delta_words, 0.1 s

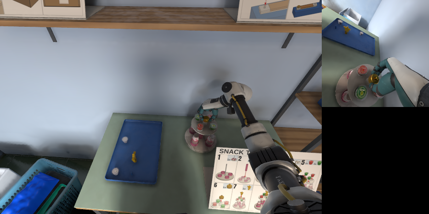R 240 606 547, 1 100 -1, -90 1 43, 24, tips 14 27 124, 24 65 126, 6 67 125, -10 41 58, -21 40 52. Base. Head -20 43. Camera 801, 0 69 72, 100 0 0

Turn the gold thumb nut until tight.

R near 1 cw 22 close 15t503514496i499493498m500492498r499501498l500501499 B500500500
